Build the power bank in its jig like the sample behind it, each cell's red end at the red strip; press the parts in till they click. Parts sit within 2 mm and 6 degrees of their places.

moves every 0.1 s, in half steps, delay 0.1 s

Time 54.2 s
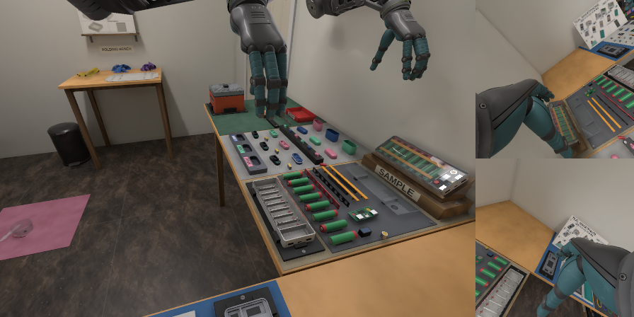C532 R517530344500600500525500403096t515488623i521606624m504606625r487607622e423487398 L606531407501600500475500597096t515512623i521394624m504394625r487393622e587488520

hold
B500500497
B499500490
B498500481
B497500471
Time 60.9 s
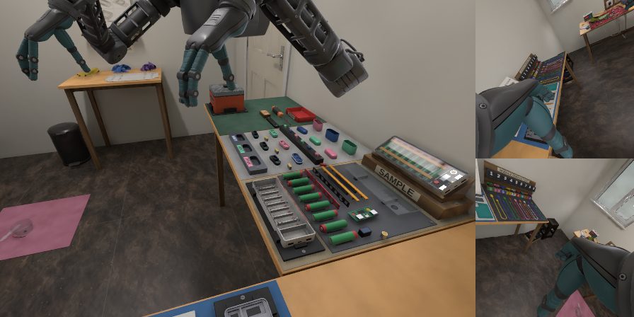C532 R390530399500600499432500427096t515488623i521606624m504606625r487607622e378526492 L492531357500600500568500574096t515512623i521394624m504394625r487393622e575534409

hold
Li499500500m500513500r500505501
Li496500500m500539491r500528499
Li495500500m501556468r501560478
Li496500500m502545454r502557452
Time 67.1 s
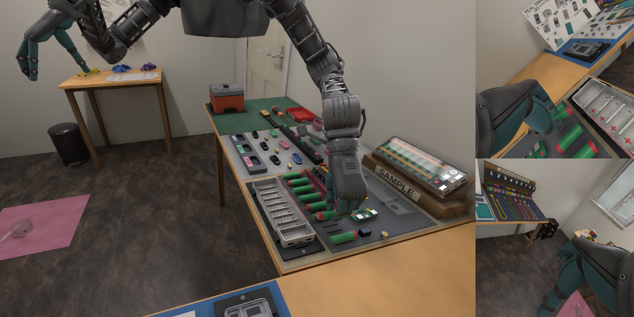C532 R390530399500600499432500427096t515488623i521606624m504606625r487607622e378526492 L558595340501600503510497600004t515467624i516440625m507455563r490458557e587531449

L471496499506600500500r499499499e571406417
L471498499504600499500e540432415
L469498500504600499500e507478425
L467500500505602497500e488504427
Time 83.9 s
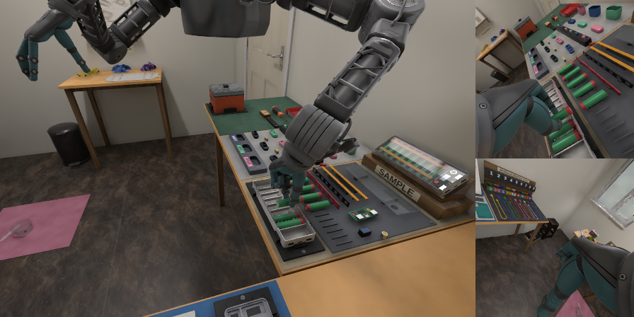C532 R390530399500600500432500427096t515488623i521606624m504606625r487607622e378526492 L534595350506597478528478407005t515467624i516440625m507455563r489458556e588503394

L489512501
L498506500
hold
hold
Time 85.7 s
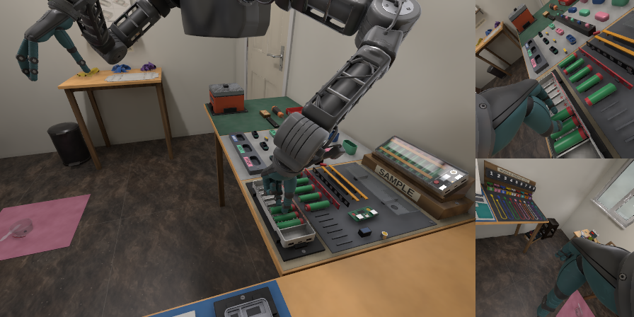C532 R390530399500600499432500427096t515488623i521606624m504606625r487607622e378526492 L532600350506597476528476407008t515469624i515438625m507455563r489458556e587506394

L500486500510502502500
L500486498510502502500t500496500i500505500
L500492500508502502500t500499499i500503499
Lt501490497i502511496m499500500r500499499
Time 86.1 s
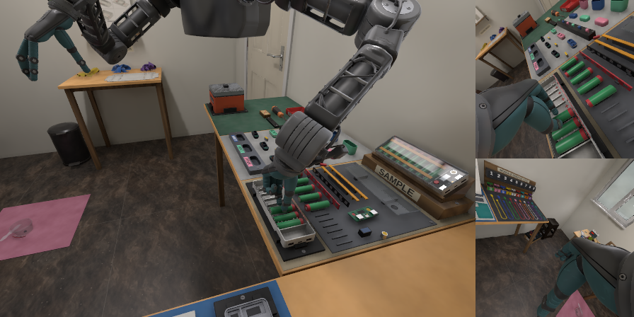C532 R390530399500600499432500427096t515488623i521606624m504606625r487607622e378526492 L532598350504598482527481406002t515466624i516442626m507456574r490460566e586506393

L500504502t500497500i500502500m500500501r499500500
L500512500t501490497i502510497m500500499r500500499
L500516500t503477490i505522489m500500497r500500497
L500520498t499500500i500501500m500501500r500500501
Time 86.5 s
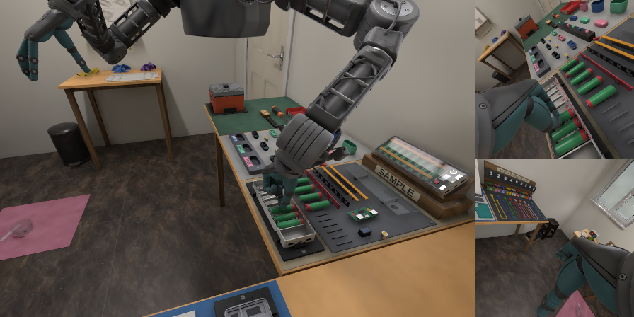C532 R390530399500600499432500427096t515488623i521606624m504606625r487607622e378526492 L532599351504598483527482405000t516460623i517447624m506456573r490460565e585508393

L500524498t500498500i501503499m500501500r500499500
L501528496m500500499r500500499
L503530497m500500497
L502532499m500500497r500500497
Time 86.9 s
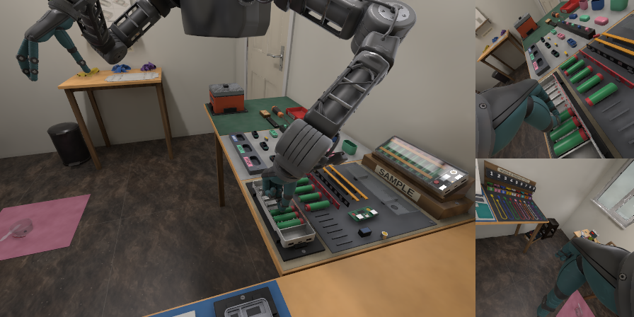C532 R391530399500600499432500427096t515488623i521606624m504606625r487607622e378526492 L532600350504599483527483405000t516458623i517446625m506457572r490459564e584509393

hold
Lm500500498
hold
L502530499
L502520500
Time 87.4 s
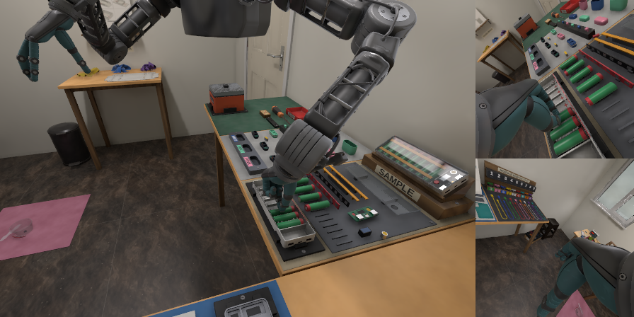C532 R391531399500600499432500427096t515488623i521606624m504606625r487607622e378526492 L532601350504599483527483405000t516458623i517445625m506457569r490459561e584509393

L504508501
L516488504t500503500i500501499m500500502r500500501
L530470506t500508501i499494500r500500503
L553468510504500501500t499511501i498489501m500499504r500501505
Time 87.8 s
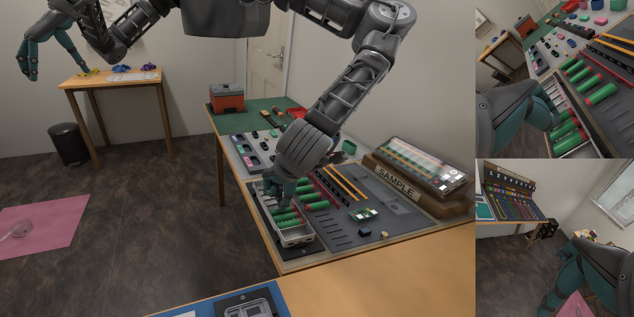C532 R390530399500600499432500427096t515488623i521606624m504606625r487607622e378526492 L534599351504598483527482405000t516460623i517446624m506457570r490459562e587505394

L571480514510500502500t499510501i498490501m500500502
L580494518516500504500i499494501m500500502r500500502
L576500517519498505500m500500502
L561506512517500504500
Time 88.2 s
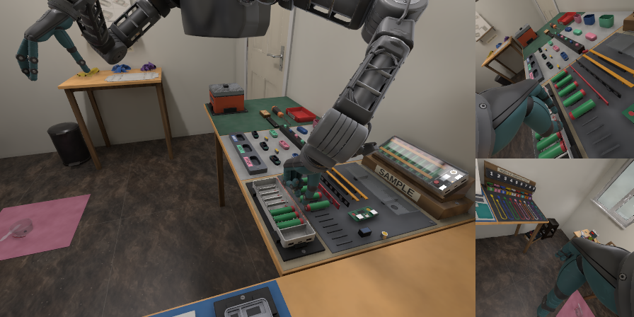C532 R390530399500600499432500427096t515488623i521606624m504606625r487607622e378526492 L549595355502600491528491404010t515471624i515436625m506456573r490460566e592503400

L544514507514500502500
L522514504508500500500e494498490
L510510502
L502506500
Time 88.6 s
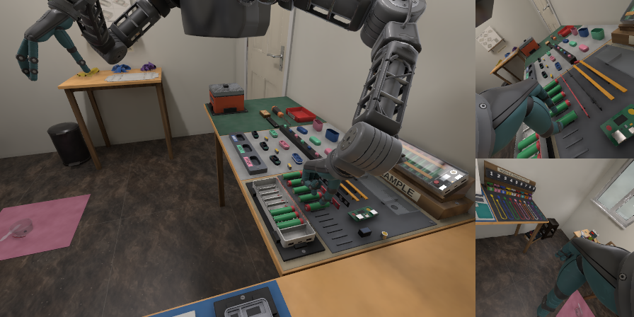C532 R390530399500600499432500427096t515488623i521606624m504606625r487607622e378526492 L556597356500600500528500404011t515472624i515435626m507456574r490460566e592503399

L500504500500500500500
hold
hold
hold
L500510500
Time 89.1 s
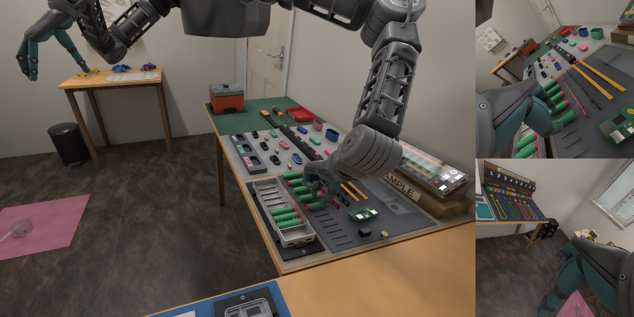C532 R390530399500600499432500427096t515488623i521606624m504606625r487607622e378526492 L557598356500600500528500404011t515472624i515435626m507456574r490460566e592503399

L498522500500502500500
L498524500
L498522500
L500516502
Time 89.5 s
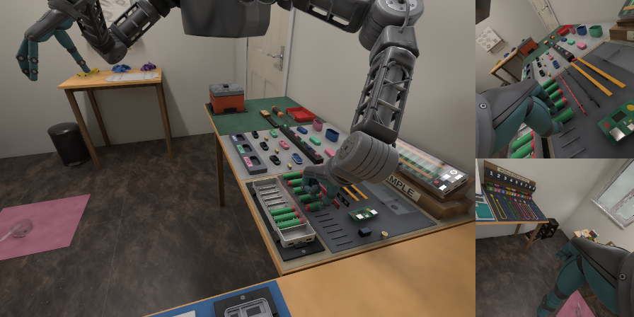C532 R390530399500600499432500427096t515488623i521606624m504606625r487607622e378526492 L556602356500600500527500404011t515472624i515435626m507456574r490460566e590505398

L500510502t500495500i500505500
L500506500t500496500i500504499r500500499
Lt500496500i500504500r500500499
Li500504499
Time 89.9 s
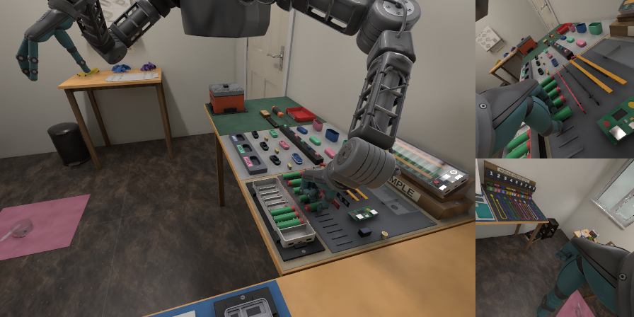C532 R390530399500600499432500427096t515488623i521606624m504606625r487607622e378526492 L556604356500600500527500404006t515469624i515438625m507456574r490460566e589507398

Lt500494498i501508498m500500498r500500498
Lt501490497i502511496m500500497r500500497
Lm500500497r500500497
Lt501490497i502511497m500500497r500500497
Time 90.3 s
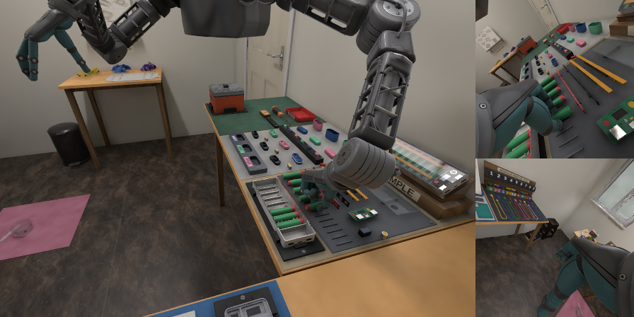C532 R390530399500600499432500427096t515488623i521606624m504606625r487607622e378526492 L556604356500600500527500404005t515467624i516440625m507456572r490460563e589507398

L500496500m500500497r500500497
L500492500m500500497
L502482500m500500497r500499497
L500474500
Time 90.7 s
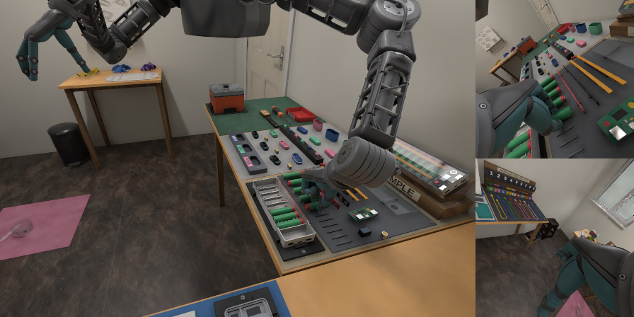C532 R390530399500600499432500427096t515488623i521606624m504606625r487607622e378526492 L556603356500600500527500404004t515467624i516440625m507456568r490460560e590505398

L498466501m500500497r500499498
L490466506500496500500e511480505
L480474513500482500500m500500497r500499498
L473482518498462500500e519524548
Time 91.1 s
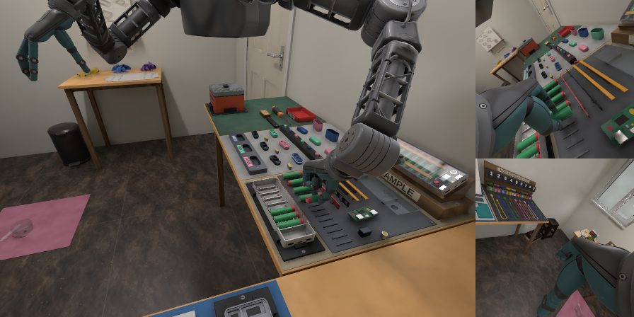C532 R390530399500600499432500427096t515488623i521606624m504606625r487607622e378526492 L555596357500600499530499405005t515467624i516440625m507456565r490458557e593502401

L468488521497434497500e524546583
L467492523493412494500e524548601
L465496522493402494500e515556617
L463498522496396493500e504556621
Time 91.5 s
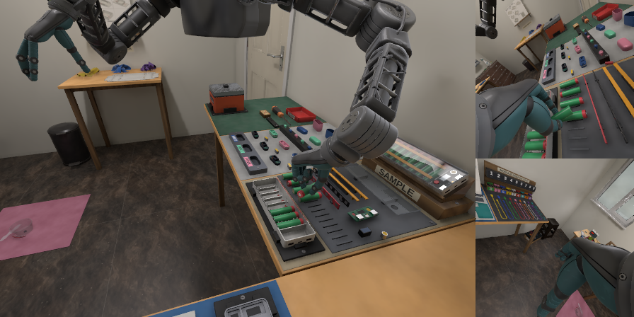C532 R390530399500600499432500427096t515488623i521606624m504606625r487607622e378526492 L548593362504600496574495432004t515467624i516440625m507456563r490458556e597512421

L463498522498394493500e489560625
L464498520498396491500e478554618
L462500519500396492500e460560616
L462500519502394490500e450556605
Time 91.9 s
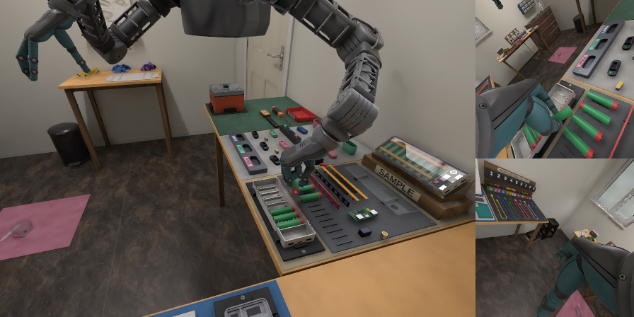C532 R390530399500600499432500427096t515488623i521606624m504606625r487607622e378526492 L541593366512599500599488503004t515467624i516440625m507456563r490458556e592525446

L464500520504394491500e445550593
L466500518504396491500e434550582
L471500517506400493500e431546567
L471502517507406496500e424546557
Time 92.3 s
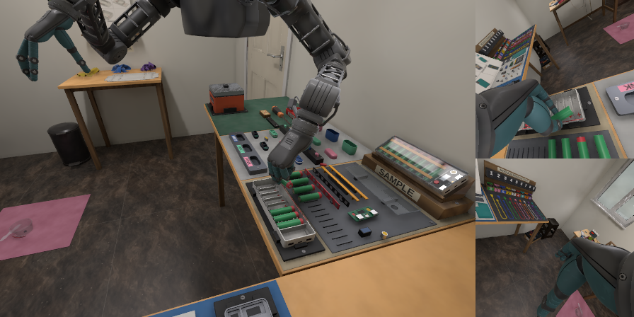C532 R390530399500600500432500427096t515488623i521606624m504606625r487607622e378526492 L534594371513598514568481571004t515467624i516440625m507456563r490458556e579535464

L475506516507406496500e410550547
L475508518509402496500e431536528
L480512515509410496500t502490497m500499499r500499500e475516500
L489514510507426498500e504504483
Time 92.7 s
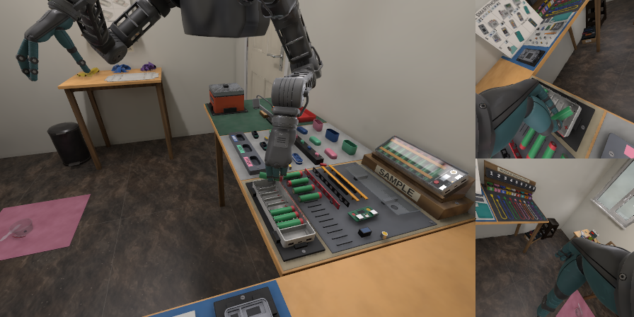C532 R390530399500600500432500427096t515488623i521606624m504606625r487607622e378526492 L527595376501597525505475597004t515467624i516440625m507456563r490458556e566543470

L495512505504448499500e514502479
L497508503502472500500e515498483
L500506502502490500500e511496490
hold
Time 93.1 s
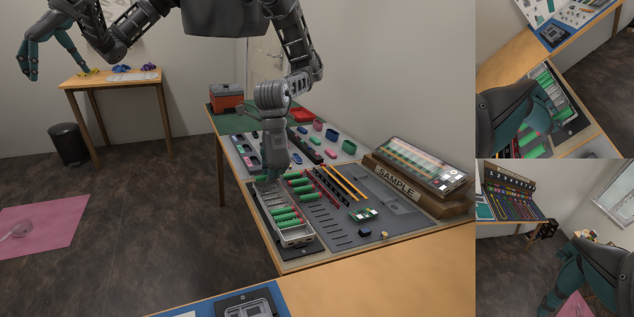C532 R390530399500600499432500427096t515488623i521606624m504606625r487607622e378526492 L526597377493596526474473592005t516467624i516440625m507455563r490457556e568542467

L500500500500500500500
hold
hold
hold
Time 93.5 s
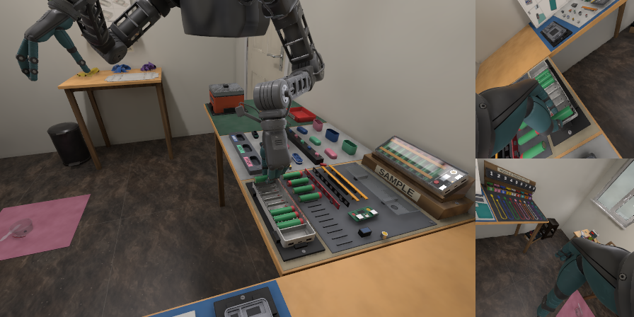C532 R390530399500600499432500427096t515488623i521606624m504606625r487607622e378526492 L526597377493596527473472592005t516467624i516440625m507455563r490457556e568542467

L502506499e510496494
L504510499e519492490
L504512499e521490489
L502510500t501492498i501508497e519490488
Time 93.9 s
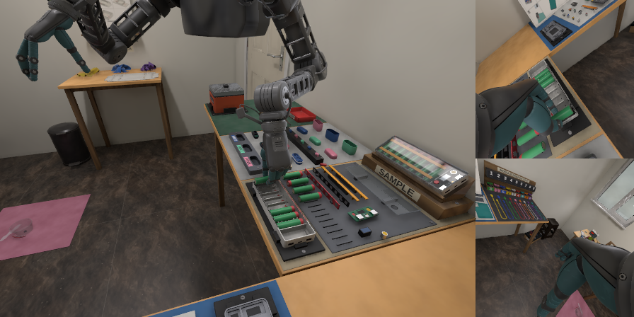C532 R390530399500600499432500427096t515488623i521606624m504606625r487607622e378526492 L526599376493596527473472592005t516467624i516440625m507455563r490457556e571541465

L500508500t500497499i500503499e518492488
Lt500501500i500499500e518492488
L500498500t500503500i500497500
L500494500t500503500
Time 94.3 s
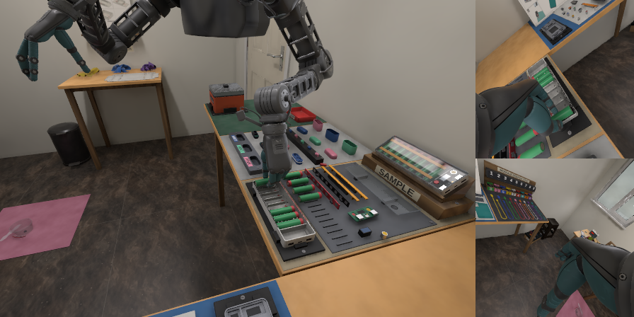C532 R390530399500600499432500427096t515488623i521606624m504606625r487607622e378526492 L526600376493596527473473592008t515469624i516438625m507455563r490457556e574539463

Lt500501500i500497500m500500501r500501501
Lt500501500m500501505r500502505
Li499499500m500501506r500501505
Lm500501504r500501505
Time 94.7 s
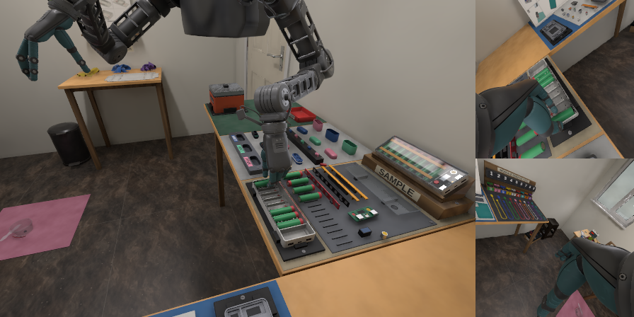C532 R390530399500600499432500427096t515488623i521606624m504606625r487607622e378526492 L526599376493596527473472592010t515471624i516435625m507456567r490458560e574539463

L500500500502500500500t500496500i500505500m499501508r500501506
L501498496512500503500
L502494490521500505500i501506500
L501494488521500505500t500497500i501505500
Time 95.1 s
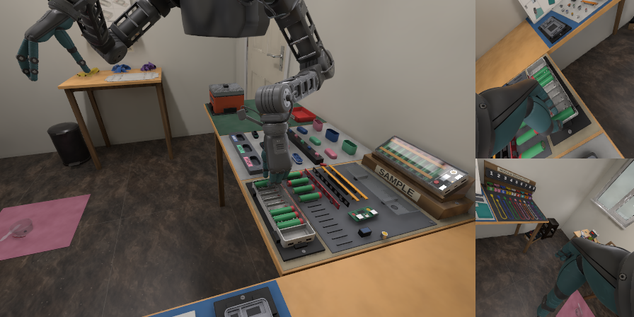C532 R390530399500600499432500427096t515488623i521606624m504606625r487607622e378526492 L527599376491593534474465590004t515467624i516440626m506457574r490459566e574541459

L501498490517500504500t499497501
L499502496512500503500i500502500
L500506500t500498499i500504499
L500510500t500498500i499500500
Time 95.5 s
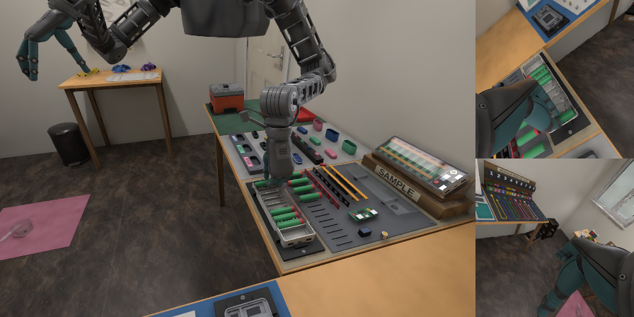C532 R390530399500600499432500427096t515488623i521606624m504606625r487607622e378526492 L526599375488590542475456586000t515464625i516444626m506457575r490459566e574542454

L500514502
L499518504t500499500
L499522506i500499500
L500526508t501496499
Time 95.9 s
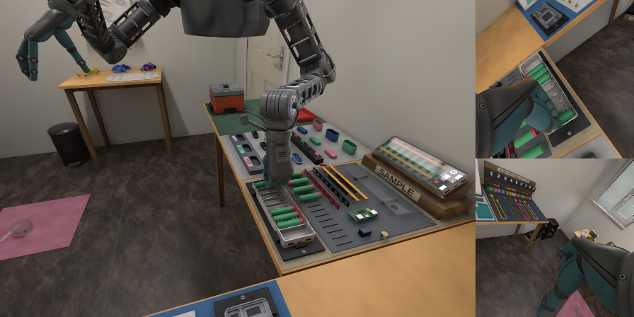C532 R390530399500600499432500427096t515488623i521606624m504606625r487607622e378526492 L526601374488590542475456587002t514468625i516444626m506457575r490459566e573542455

L498532514t501494499
L497532518t502491498
Lt503488498
Lt504486497
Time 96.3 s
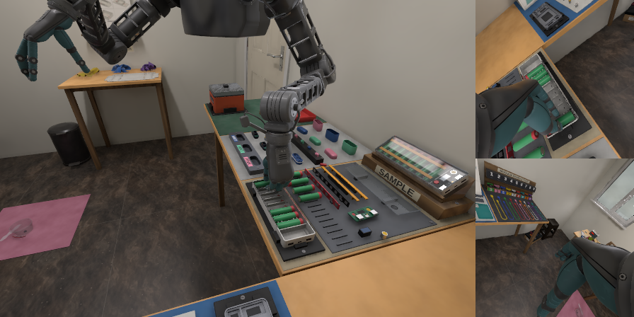C532 R391530398500600499432499427096t515488623i521606624m504606625r487607622e378526492 L526601373488590543475456586006t513471626i516443625m506457575r490459566e573543454

Lt504484497
L499528520t505483496
L501518513t505481496
L503506505t505487496i499494500
L513486507t505491496i499492500
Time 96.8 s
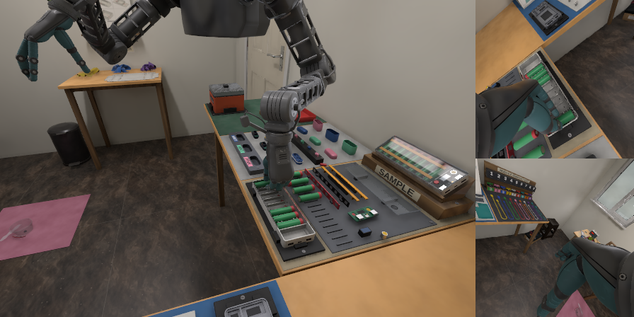C532 R390531399500600499432500427096t515488623i521606624m504606625r487607622e378526492 L526601374488589544475455586003t514468625i516442625m506457575r490459566e573543453

L525466517494498499500
L545466534486498497500t501500498
L561480551477500494500t498508502e530436599
L567494561464500489500t497510503
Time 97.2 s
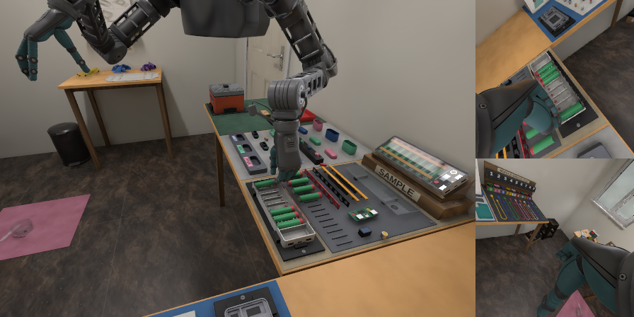C532 R390530399500600499432500427096t515488623i521606624m504606625r487607622e378526492 L535595381490593535474464589002t518463622i515436625m506457575r490459566e578535466

L564498558452500486500i500499500
L550506548453500488500t499504501
L534512536463500491500e467442589
L518512517479500495500e488466540
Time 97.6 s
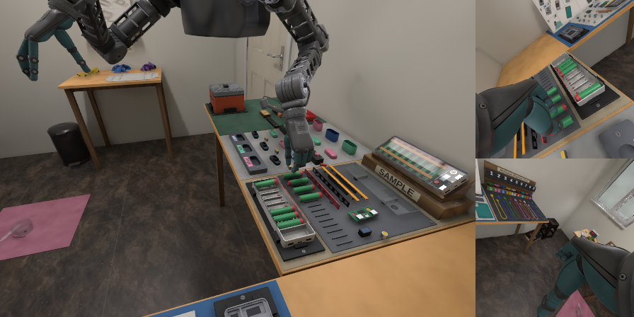C532 R390530399500600500432500427096t515488623i521606624m504606625r487607622e378526492 L547597390499600505472495596010t515471625i516436625m506457575r490459566e573519492

L509510506490500498500e502484509
L502506500496500499500e504494499
hold
hold
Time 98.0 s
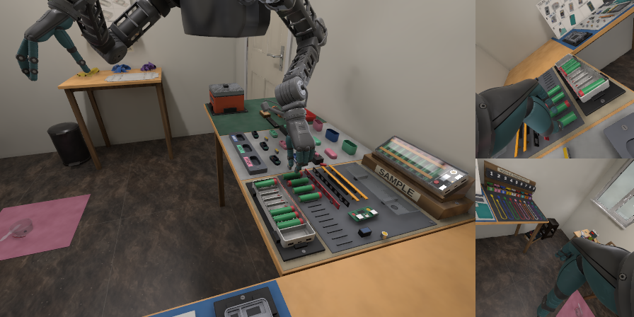C532 R390530399500600499432500427096t515488623i521606624m504606625r487607622e378526492 L548598391501600500472500596010t515471625i516436625m506457575r490459566e574517494

hold
hold
L500512502e503504495
L500524502500502498500e507506489
L500528502e510506486
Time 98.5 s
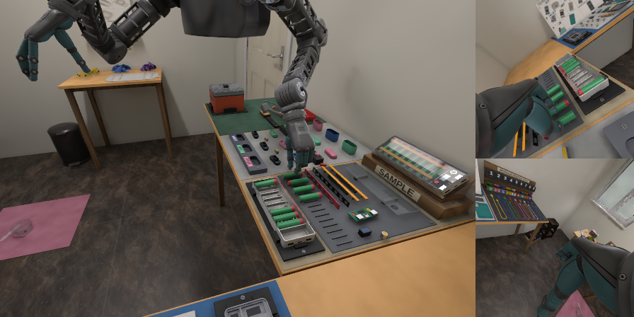C532 R390530399500600500432500427096t515488623i521606624m504606625r487607622e378526492 L548601391501600500473500596010t515471625i516436625m506457575r490459566e575517493

L500524500e510504486
L500518500e504506491
L500510500t500496500i500504500
L500506500t500494499i500504499m500500499
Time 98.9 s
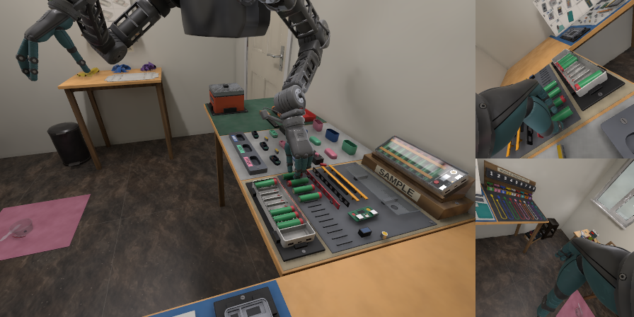C532 R390530399500600499432500427096t515488623i521606624m504606625r487607622e378526492 L548604391501600500473500596009t515470625i516436625m506457575r490459566e576518491

Lt500496500i500503500
L500502500t500497499i500503499
Lt500493498i501507498m500500498r500500498
Lt501489496i502511496m500500497r500500497
Lm500500497r500500497
L500498500m500500497r500500497
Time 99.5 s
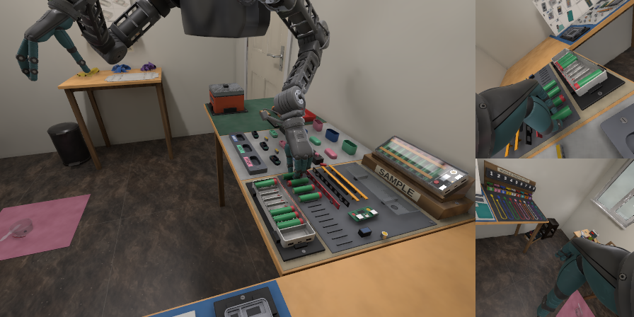C532 R390530399500600499432500427096t515488623i521606624m504606625r487607622e378526492 L548605391501600500473500596004t516467624i516439625m506456572r490459563e576519491

L498490500i501510497m500500497r500500497
L498480500m500500497r500500497
L493462494
L482450483m500500497r500499497
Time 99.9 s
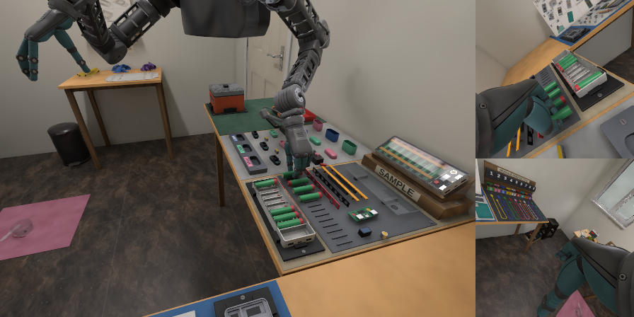C532 R390530399500600499432500427096t515488623i521606624m504606625r487607622e378526492 L547602391502600500473500596004t516467624i516439625m506456568r490459560e576517491

L460460461506500501500
L441478441512498503500m500500497r500499498e512566421
L433490431521500507500e519576385
L436498434527500509500m500499498r500499499e512572373
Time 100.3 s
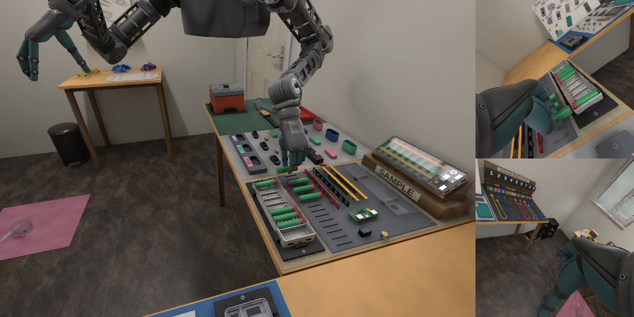C532 R390530399500600499432500427096t515488623i521606624m504606625r487607622e378526492 L538595382499600506472494596004t516467624i516439625m506456565r490458557e579528476

L450504446525500506500e497560392
L462512461519500505500e487544422
L478516480512500503500
L494512492
